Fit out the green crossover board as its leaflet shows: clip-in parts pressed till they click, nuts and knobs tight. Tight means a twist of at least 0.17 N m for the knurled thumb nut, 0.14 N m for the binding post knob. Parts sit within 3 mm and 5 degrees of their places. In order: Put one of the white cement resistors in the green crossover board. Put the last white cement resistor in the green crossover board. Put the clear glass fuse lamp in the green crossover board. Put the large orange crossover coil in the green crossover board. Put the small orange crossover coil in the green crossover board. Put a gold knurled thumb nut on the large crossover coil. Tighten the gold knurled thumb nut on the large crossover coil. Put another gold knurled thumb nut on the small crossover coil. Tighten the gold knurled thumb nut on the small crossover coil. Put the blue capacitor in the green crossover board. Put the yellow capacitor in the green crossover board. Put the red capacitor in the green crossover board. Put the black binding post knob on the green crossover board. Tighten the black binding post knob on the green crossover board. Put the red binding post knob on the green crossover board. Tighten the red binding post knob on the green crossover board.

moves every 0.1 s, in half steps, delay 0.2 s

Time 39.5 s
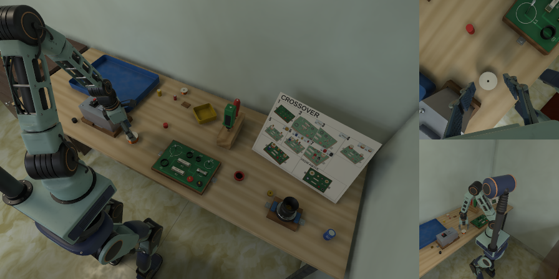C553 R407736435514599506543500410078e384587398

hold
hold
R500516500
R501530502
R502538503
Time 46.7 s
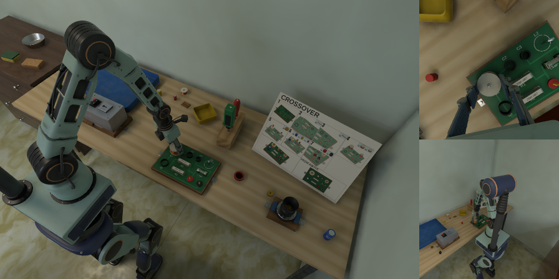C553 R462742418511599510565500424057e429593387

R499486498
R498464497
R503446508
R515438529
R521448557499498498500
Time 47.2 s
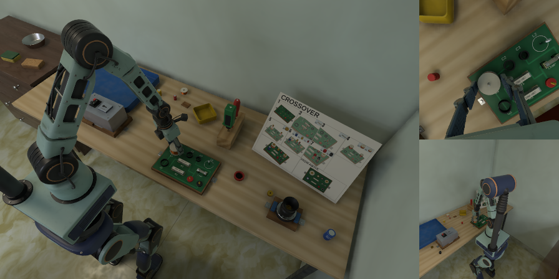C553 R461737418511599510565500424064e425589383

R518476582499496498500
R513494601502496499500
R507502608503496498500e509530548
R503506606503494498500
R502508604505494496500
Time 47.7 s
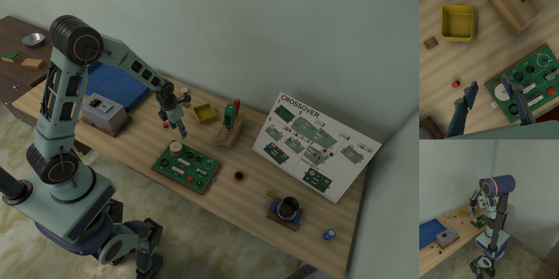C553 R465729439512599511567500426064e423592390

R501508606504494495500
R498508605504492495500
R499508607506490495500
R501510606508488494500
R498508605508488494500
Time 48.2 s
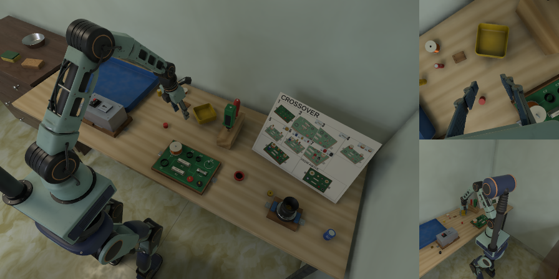C553 R465731468514598514572500430064e423603405

R495508605508486494500
R495506605509484493500
R495506605511482491500
R494506603514478492500
R493510596514478492500
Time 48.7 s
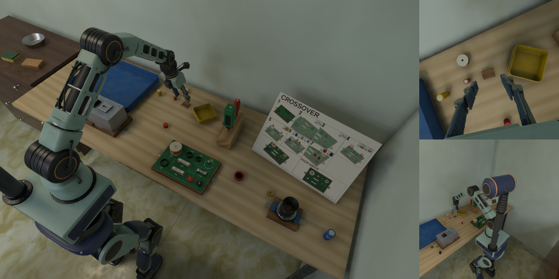C553 R464733497517596522580500441064e422616418

R495516575512482493500
R496524551509486495500
R501520527508492497500
R503510508
hold
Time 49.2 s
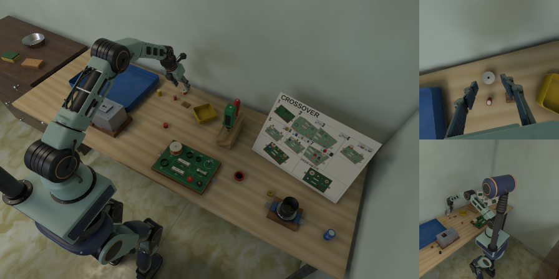C553 R462737518517593534589500454064e423628424

hold
hold
R502520503
R505540506
R505546506
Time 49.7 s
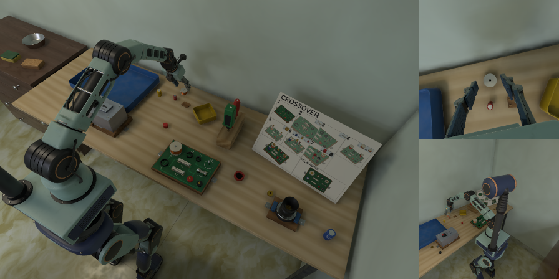C553 R462738518518592535589500455064e423629424

R504534505
R501516502
R500506500
hold
R500500500500500500460
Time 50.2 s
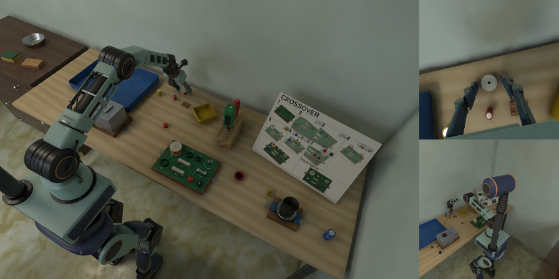C553 R463747519518592535589500455064e424635426

R500500500500500500460
R500500500500500500460
R500500500500500500460
R500500500500500500460
hold
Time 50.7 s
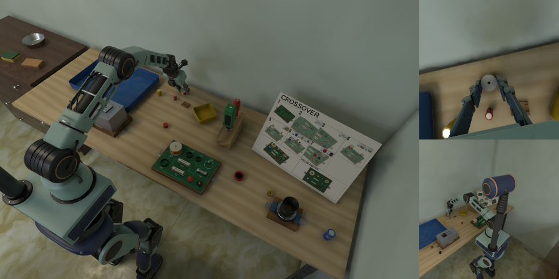C553 R463747519518592535589500455039e424635426

R502496499
R502480496
R503460490500502500500
R505450464500506500500
R510452437500510500500
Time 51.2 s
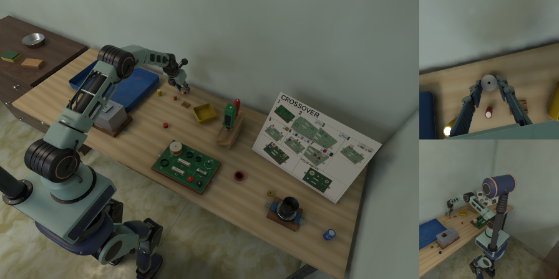C553 R463743518518592535589500454039e424631425

R513454422500510500500
R512456417498510501500
R511456413498512501500
R510456411498512501500
R508454413498510501500
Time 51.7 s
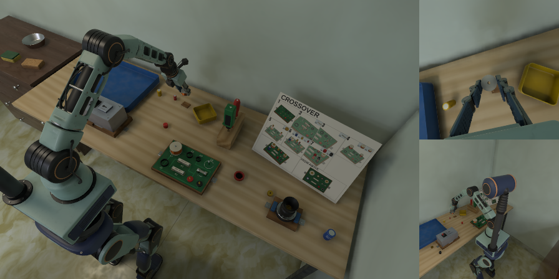C553 R467730497522592534584500446039e422610413

R510454414498510501500
R507454414498512501500
R505454415497512500500
R504456424497510500500
R503462432498508501500
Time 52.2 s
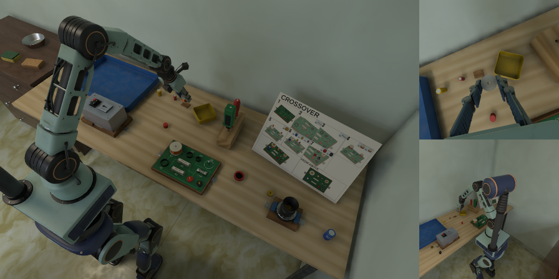C553 R469718473525592531578500437039e418594397

R503470445498506501500
R502480463498504501500
R499490483
R500498497500502500500
R500500500
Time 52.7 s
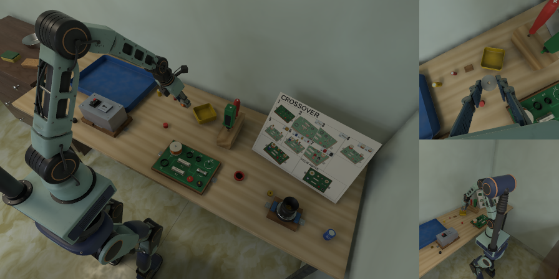C553 R470711461526592529575500433039e415587388

hold
R500500500
R500508500e503508498
R500522500e503522498
R500536500e502536499
R498546501e501542502
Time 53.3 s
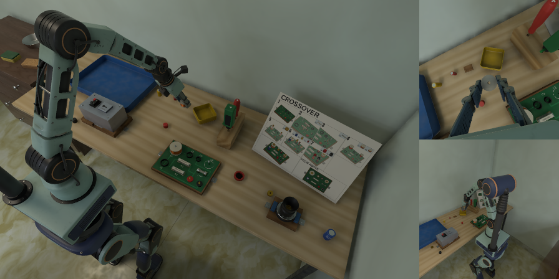C553 R470711461526592529574500433039e414587388

R498548501e501544504
R500544500e500542503
R500540500e500542500
R500540500e499540498
R500538500e499540498
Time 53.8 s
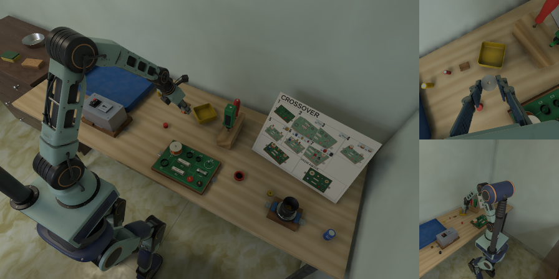C553 R470725461526592529574500433039e415601388

R500540500e499540498
R500538500e499540498
R500530500e498536494
R500516500e497524492
hold
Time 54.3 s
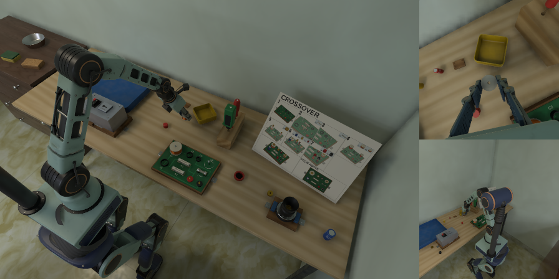C553 R470736461526592529574500433039e415612388

R500498500
hold
hold
R500500497
R507496480500504500500
R515492461500508500500
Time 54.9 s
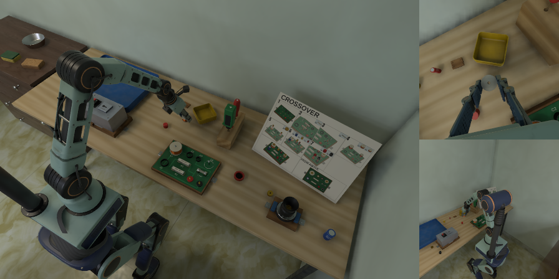C553 R470737461526592529574500433039e415613387

R526490439500510500500
R534492426500512500500
R538496418500516500500
R538498412500516500500
R539496409498516501500
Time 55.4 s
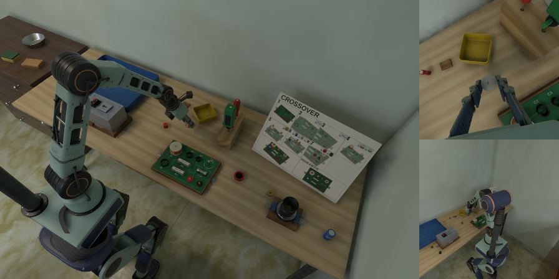C553 R475735448529592528569500428039e414610381

R539492409498516501500
R538488412499516498500
R537482413499518498500
R536478412498518501500
R537478413500516500500
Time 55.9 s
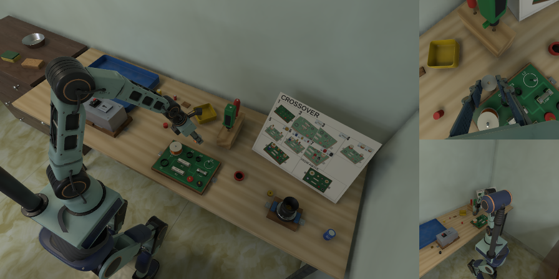C553 R488733422533592522556500417039e414606368

R536480419500514500500
R529488430500512500500
R522502450499508498500
R514514472
R506512488
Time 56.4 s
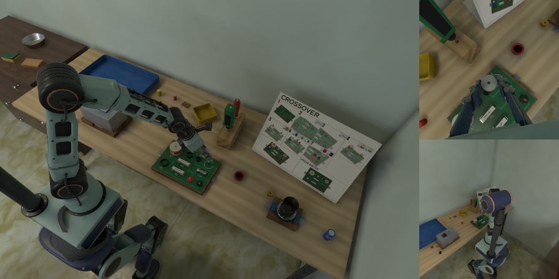C553 R497728401535592518544501410039e414605361

hold
R499500498500502500500
hold
hold
R502506506
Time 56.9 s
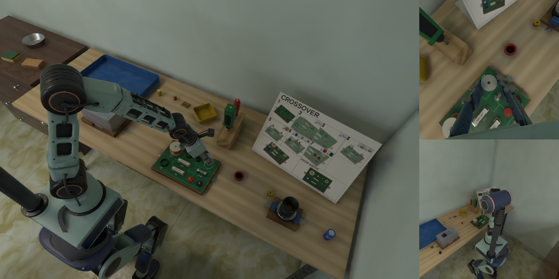C553 R498730398536592517543500410039e415605361

R505514509500500497500
R504514505
R498510501
R500508500
R500508500
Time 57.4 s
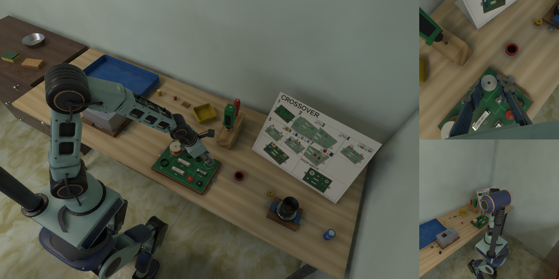C553 R499733399537591517543500410039e417606362

R500504500
hold
R500500500
hold
R500502500
R500510500
R500520500
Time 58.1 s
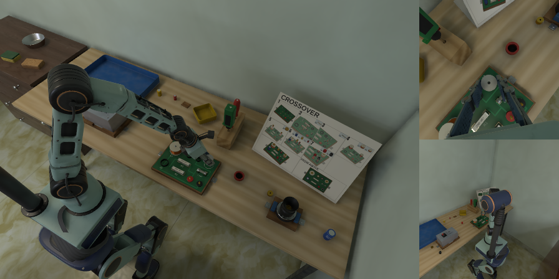C553 R499735399537591517543500410039e418606363

R501528502500500503500
R500530500
R500524500
R500514500
R500506500
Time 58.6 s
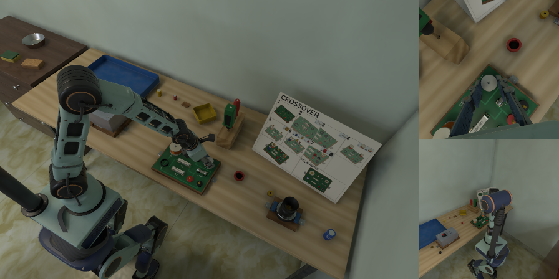C553 R499741399536592517543500410039e424609365

hold
hold
R500504500500500500510
R500504500500500500509
hold
hold
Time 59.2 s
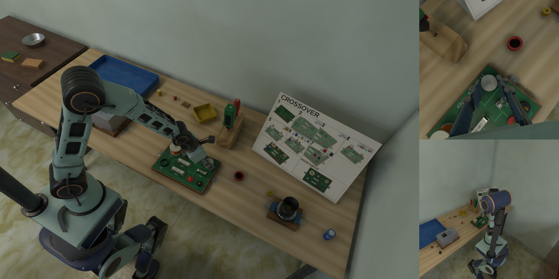C553 R499743399536592517543500410048e424609365

R497488500
R495464496
R504440505498492501500
R524428522498480504500
R537422538496472505500
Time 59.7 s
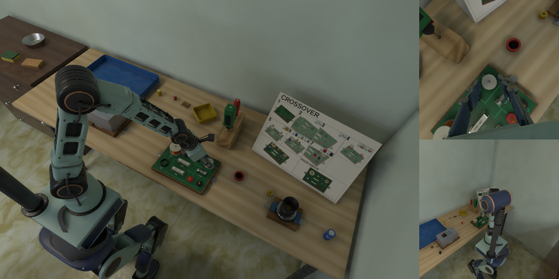C553 R499735400535592518545500411048e420607363

R530420552496468505500
R510420565496466505500
R487430571498468504500
R462442572498468504500
R441452571497468502500
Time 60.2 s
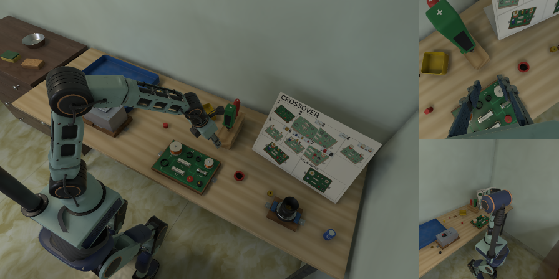C553 R503714415525594524569500428048e418606360

R429462568497468502500
R421472561495468504500
R417480559496468505500
R413484557496468505500
R410486554495468504500
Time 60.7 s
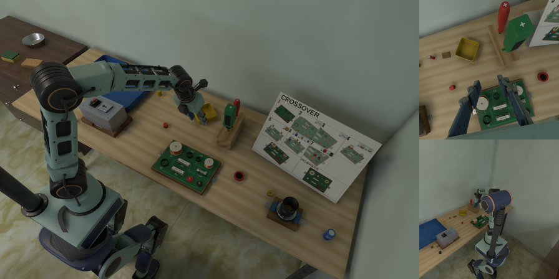C553 R482704433514596526588500453048e411604362

R406490552495468504500
R405494551497468502500
R408494548496468501500
R405494548494468502500
R404496549494468502500
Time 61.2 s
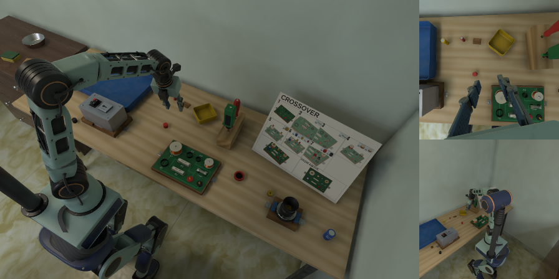C553 R456701446505597524598499482048e404602363

R407500546496468501500
R404500546496468501500
R404502546494468502500
R403502545496468501500e510506523
R403504545496468501500
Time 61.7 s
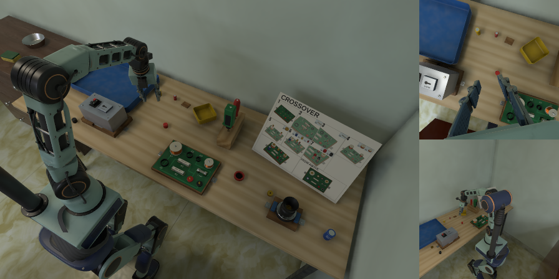C553 R429701459498598519599500513048e402603368

R405504543496468501500
R403506545494468499500
R403508542496468498500
R403510542497468500500
R403512542496468498500
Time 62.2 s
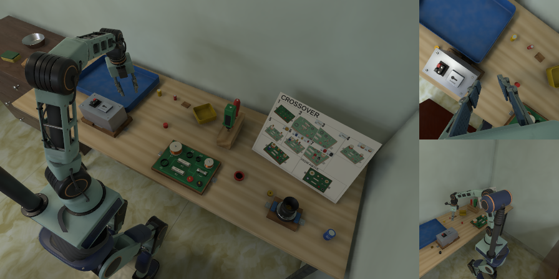C553 R402702470494599513591500543048e404606378

R402514543496468498500
R403514542496468498500
R402518540498468497500
R402520540498468497500
R404524539498468497500
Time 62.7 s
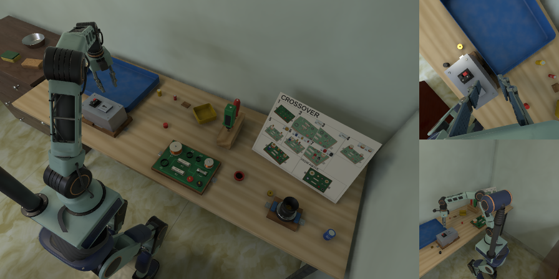C553 R375706481494600506573500568048e403613395

R405530538498468497500
R407536534499470498500
R409544532499468498500
R416556529499468496500
R426570525499468496500
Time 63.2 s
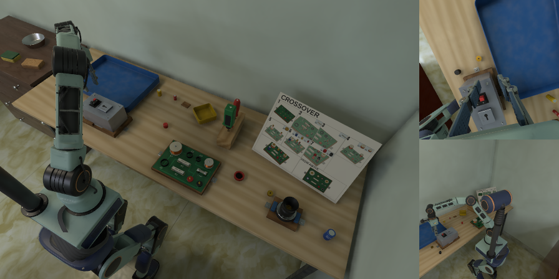C553 R349715490496600501549501587048e393627414

R445580514499470496500
R470588503500470497500e486546534
R488578497502476499500e500532523
R499560496502486499500
R502538496502494499500
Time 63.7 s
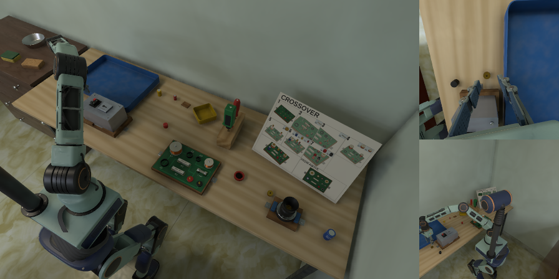C553 R336736493500600499523501597048e385641425

hold
R503502500
hold
R500500500
R498508497
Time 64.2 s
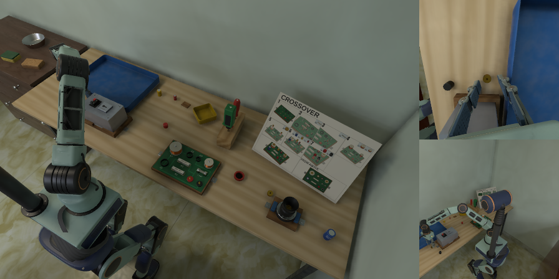C553 R337741493500600500521500598048e385642426

R495522494
R495530494
R498526497
R499518498
hold
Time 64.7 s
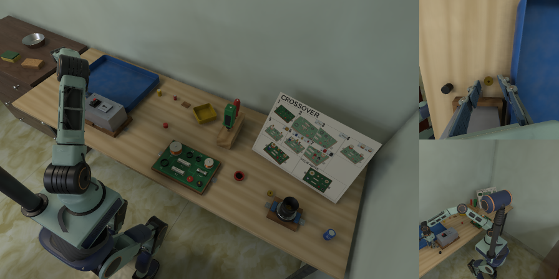C553 R336747492500600500521500598048e384643427

hold
R500500500500500500460
R500500500500500500460
R500500500500500500460
R500500500500500500463
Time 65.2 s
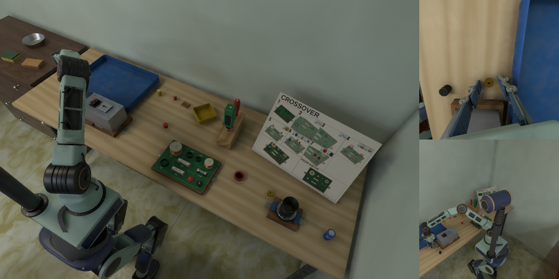C553 R336748492500600500521500598037e384644427

hold
hold
R500496500
R500476500500500503500
R500452500501500504500
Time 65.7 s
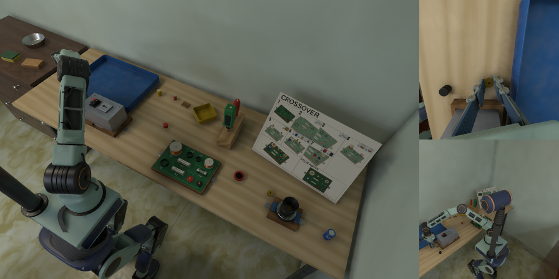C553 R336747492500600500521500598023e384644427

R503426500503502510500
R509408498503504518500
R521402491504504522500
R533404484506506524500
R549418475504506522500e576450439
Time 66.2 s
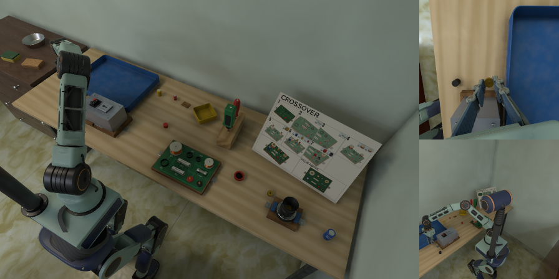C553 R338727491488599503523499597023e393632418

R564430465504506522500
R578448457503506520500
R586462451502506516500
R588478447501506512500
R587490446499506508500
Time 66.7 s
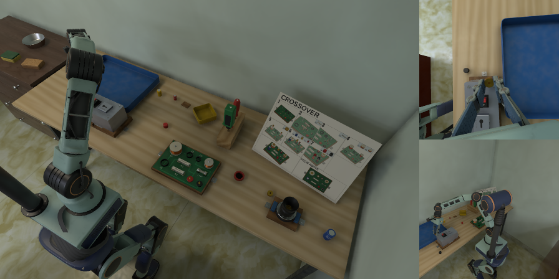C553 R354710483471595510529499596023e410621402

R590498443497508500500
R587504443494508492500
R586510438492508483500
R584518438490508477500
R573522441487508470500
